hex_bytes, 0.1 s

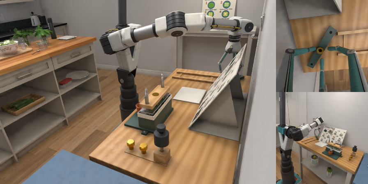R 508 499 1143, 0 100 0, -42 0 91, 50, tips 0 -33 198, 26 15 198, -26 15 198. Base. Camera 539, -3 44 89, 100 8 0

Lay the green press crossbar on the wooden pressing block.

7FD80181E800800800A43800800800800800800800800800800800800
